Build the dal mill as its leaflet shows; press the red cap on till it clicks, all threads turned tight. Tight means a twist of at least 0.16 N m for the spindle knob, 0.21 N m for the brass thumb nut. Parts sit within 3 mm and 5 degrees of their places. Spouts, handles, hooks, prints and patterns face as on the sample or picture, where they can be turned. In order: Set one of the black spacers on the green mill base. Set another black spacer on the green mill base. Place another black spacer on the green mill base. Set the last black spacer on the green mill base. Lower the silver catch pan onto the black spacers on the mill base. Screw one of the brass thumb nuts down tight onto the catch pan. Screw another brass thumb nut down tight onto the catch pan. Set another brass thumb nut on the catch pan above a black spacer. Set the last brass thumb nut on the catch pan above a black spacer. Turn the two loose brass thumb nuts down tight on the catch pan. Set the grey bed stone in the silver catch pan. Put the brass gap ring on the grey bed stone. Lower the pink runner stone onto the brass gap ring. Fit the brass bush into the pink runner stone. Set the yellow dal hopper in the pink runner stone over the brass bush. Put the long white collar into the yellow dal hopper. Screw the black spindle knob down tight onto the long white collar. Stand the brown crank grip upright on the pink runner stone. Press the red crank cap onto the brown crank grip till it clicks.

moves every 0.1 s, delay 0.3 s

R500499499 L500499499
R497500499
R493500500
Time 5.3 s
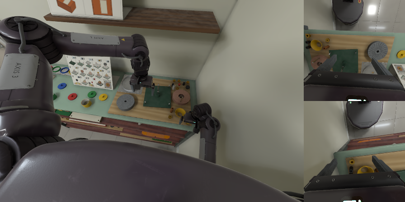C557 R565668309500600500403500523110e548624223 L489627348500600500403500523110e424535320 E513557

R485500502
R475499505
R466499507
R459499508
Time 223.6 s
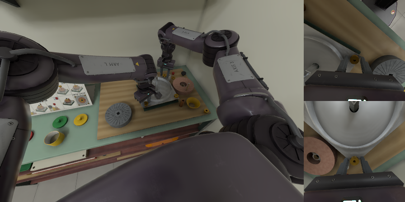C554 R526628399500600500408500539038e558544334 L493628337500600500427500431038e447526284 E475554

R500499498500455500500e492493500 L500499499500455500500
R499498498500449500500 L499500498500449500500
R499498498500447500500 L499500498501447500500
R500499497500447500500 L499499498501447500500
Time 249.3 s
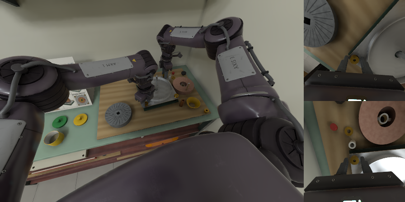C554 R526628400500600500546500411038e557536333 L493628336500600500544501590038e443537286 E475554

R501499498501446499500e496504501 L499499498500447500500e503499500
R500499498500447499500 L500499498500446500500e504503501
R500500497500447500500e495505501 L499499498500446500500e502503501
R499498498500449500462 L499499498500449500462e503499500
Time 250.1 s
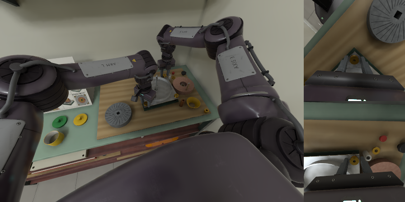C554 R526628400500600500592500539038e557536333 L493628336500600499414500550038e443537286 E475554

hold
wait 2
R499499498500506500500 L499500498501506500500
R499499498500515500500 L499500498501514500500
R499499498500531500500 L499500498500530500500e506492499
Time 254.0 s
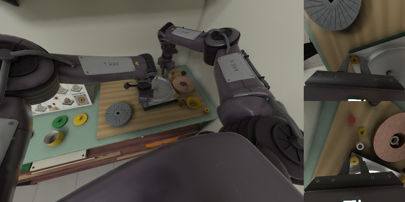C554 R526628400500600500573500432027e558542334 L493628336500600500513500599038e446528284 E475554

R501499498
hold
hold
hold
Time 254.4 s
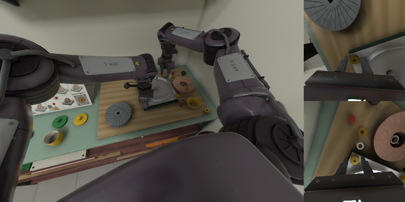C554 R526628400500600500573500431041e558542334 L493628336500600500514500599040e447528284 E475554

R500494497 L499495498
R499489498e492494500 L499490498
R498482501e486490500 L501482495
R496477505e478490500 L503477491
R494481511e459499500 L506481483
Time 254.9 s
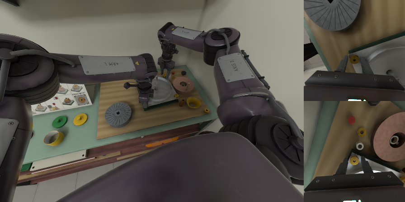C554 R526627400500600500573500431041e558542334 L493627336500600500514500599040e446527284 E475554

R491489517500501500500e442512498 L508489478
R491495514e447520497 L507495482
R493496509e466517496 L504498488
R498498502e484511499 L503499493
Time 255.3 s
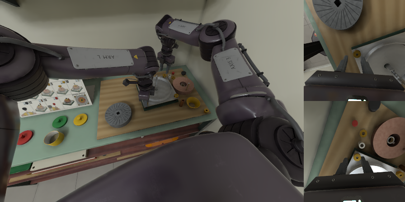C554 R525619404500600499572500431041e550538334 L495620333500600500514500599040e444522283 E475554

R501498497e495504499
R501499496501500500500e498503500
Re499502499 L499500498
hold
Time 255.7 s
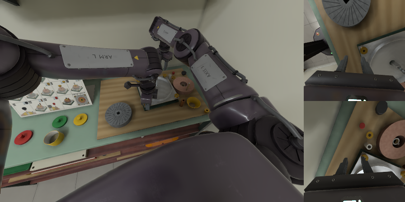C554 R522618409500600499572500431041e535543333 L498618327500600500514500599040e444520282 E475554

hold
hold
hold
R502499495
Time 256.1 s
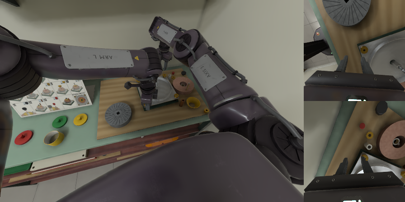C554 R522618409500600500572500431041e534543333 L497618327500600500514500599040e444521282 E475554

R502499494
hold
hold
hold
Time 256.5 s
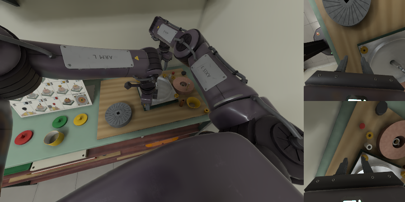C554 R522618409500600500572500431041e535543333 L497618327500600500514500599040e444521282 E475554

B500501499
B501506490
B502516473
B503527456
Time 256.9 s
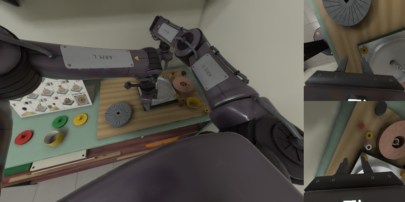C554 R522618409500600500572500431041e536543333 L497618327500600500514500599040e444521282 E475554

B504535445
B504538440
B504537442
B503531451
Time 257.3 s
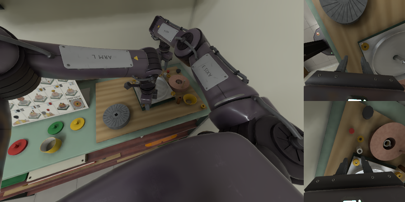C554 R522618409500600500572500431041e534543333 L497618327500600500514500599040e442521281 E475554

B503522465
B502510482
hold
hold
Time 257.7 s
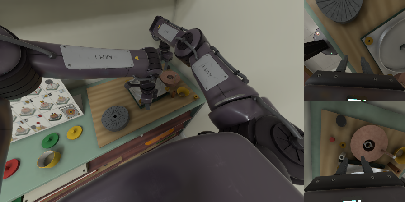C554 R523618409500600500572500431041e536543335 L498618328500600500514500599040e445521282 E475554

hold
hold
hold
hold
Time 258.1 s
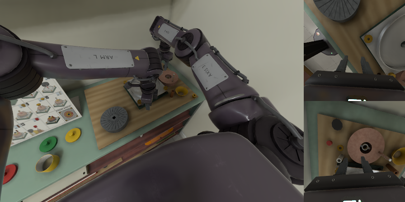C554 R523618409500600500572500431041e535543333 L498618327500600499514501599040e444521281 E475554

hold
hold
hold
R499498491500499500460e506496501 L494500497500502501460
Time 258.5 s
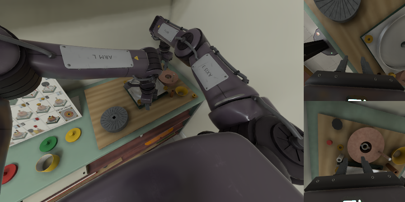C554 R522618409500600500572500431041e536543333 L498618327500600500514500599040e444521282 E475554

R495494486501497499500 L487500495501505502500
R491487479503494498500 L478501492501509504500
R486481472504490497500 L469502489502512506500
R482476466505487497500e531473495 L464502488502515507500
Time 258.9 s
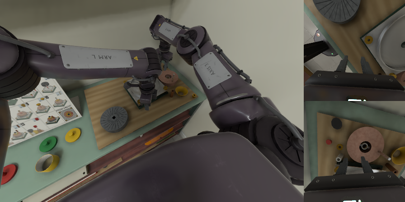C554 R522618408500600500573500432041e537541333 L496618327499600500516501599040e443520281 E475554

R478476461505486496500e520470491 L461503488503516508500
R476478458505485496500e513472490 L459503488503516508500
R475481458505485496500e506475490 L460503488503516507500
R475486458505485497500e504479491 L461503489504516507500
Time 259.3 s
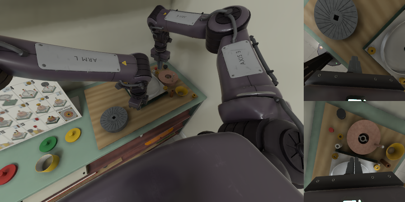C554 R515609396504600508583501444000e554530332 L482620323490599504536500593000e437516279 E475554

R475490457506485498500e502485493 L462503490505517507500
R475494457506486498500 L462502490505517507500
R473497457506486498500 L462502489505516506500e481490484
R472500457506485499500e488488495 L461503490506516505500e479490483
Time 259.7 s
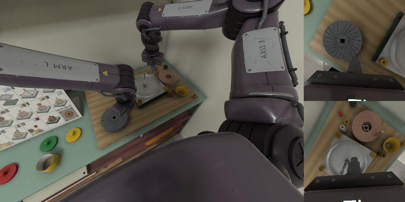C554 R504602378507598518594500465000e560518327 L464622319481597514558500581000e430511274 E475554

R473503457506485499500e484484493 L461503490506516505500e471498483
R474508458507485499500e481490496 L462502489507516505500e459508481
R474515459507485500500e478498499 L463503489507516505500e451516476
R475521461506485500500 L466503490506515504500e449521470
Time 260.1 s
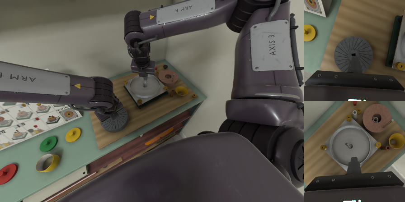C554 R492601360504596529599500487000e559513325 L447623315478594527577500564000e421506267 E475554

R476525463506485501500e473511505 L470502492506514503500e452524465
R477528465507485501500e470516507 L478501493505510503500e464520470
R479529467507486501500e466515504 L487500495503506502500e478514480
R482526472505488502500e468513501 L495500498501503501500
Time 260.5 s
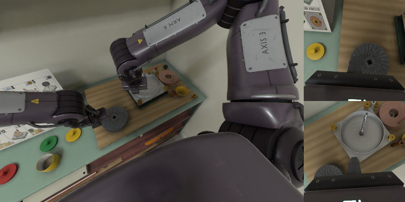C554 R481609343496592539599500510000e549510324 L432624312480589542590499544000e401511256 E475554

R486522476504490502500e474512500
R491516483503492502500e481509499
R495509490502495501500
R499503495
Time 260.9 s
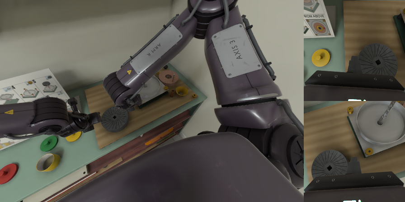C554 R472621330486588546595500530000e535516326 L427625310482587547593500536000e390517247 E475554

hold
hold
hold
hold
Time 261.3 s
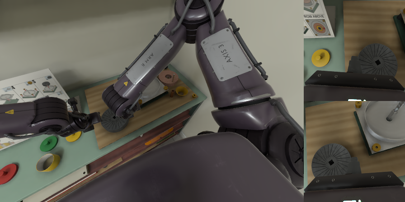C554 R469625326482586547593500536000e529518325 L427625310482587547593500536000e390517247 E475554

R501500500
R501500501 L502499500
R501500503
hold
R501499500
hold
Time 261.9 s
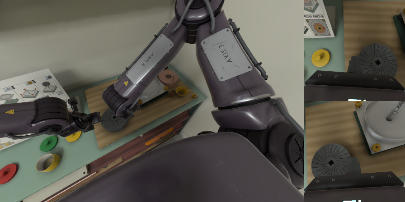C554 R469625326482586547593500536000e529518325 L427625310482587547593500536000e390517247 E475554

hold
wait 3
R501504499 L502504499e498508503
R501510499 L502510499e495514504
R500518499 L501518500e493522506
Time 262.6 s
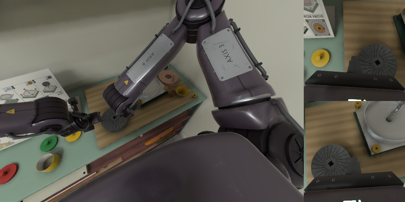C554 R469625327482586547593500536000e529518325 L427625310482587547593500536000e390517247 E475554

R499522499 L501523500e492528507
R500519500 L501520499e493524504
R501513499 L502512499e495517502
R499505498500499501500 L504505500e496511500
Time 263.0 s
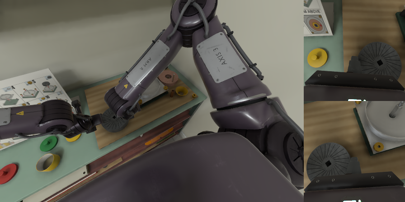C554 R469632327482586547593500536000e526523326 L427632311482587546593500536000e387526249 E475554

R498500497 L505501501501501499500e497509499
R497499497499499501500 L506499501e496508497
R495499497 L506499501e497508499
R493499496499499502500 L509499502501501499500e498508500
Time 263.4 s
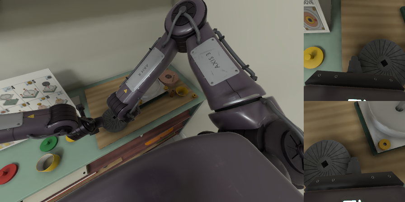C554 R468636326481586547593500537000e525525326 L428636311482587547593500536000e386531250 E475554

R491499496 L510499503501502498500e498508500
L511499503
hold
hold
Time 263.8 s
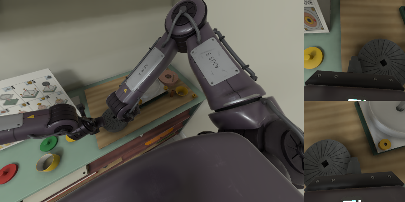C554 R468636326482587546593500537000e525525327 L428636311482586547594500535000e384534249 E475554

R491496495 L511496503
R491492495 L511492503
R491485495 L511484503
R491478494 L511478502
R492479493500498504500 L511479502
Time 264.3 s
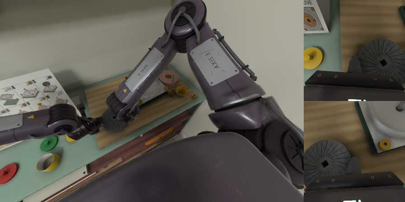C554 R468636326483587546593499536000e525525326 L428636311483587547594500535000e384535248 E475554

R492484493 L511483503
hold
L510493504
hold
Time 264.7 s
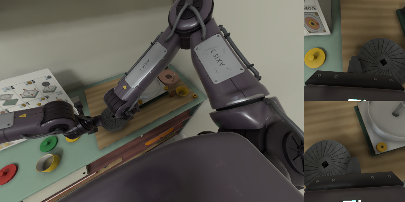C554 R468630326482587546593499536000e527522326 L428630310483587546594500535000e384532246 E475554

hold
hold
R492489493 L511489503
R493484494 L511484505
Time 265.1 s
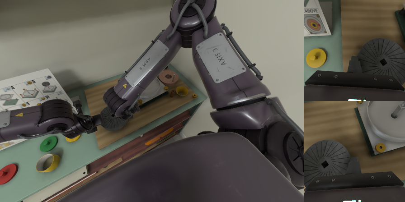C554 R468630326482587546593499536000e528522325 L428630310483587546594500535000e384532246 E475554

R495477498500499503500 L513476509
R498470502500500503500 L516469513502503498500
R502464506500501504500 L520464520502505498500
R506461510500503504500e530480497 L524461525502505498500e512481508
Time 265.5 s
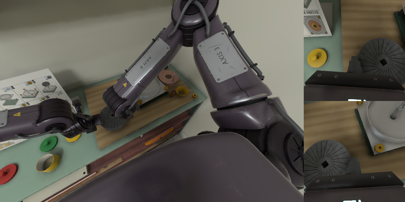C554 R469627326483587546593499536000e530519325 L429627311483587546594500535000e385530246 E475554

R509461514500503504500e533481496 L527461529502505498500e515480511
R510463516500503504500e534485496 L528462530502506498500e515483513
R510463517500503503500 L528462531503506498500e515486513
R509463516500503503500 L528462531503507498500e516486513
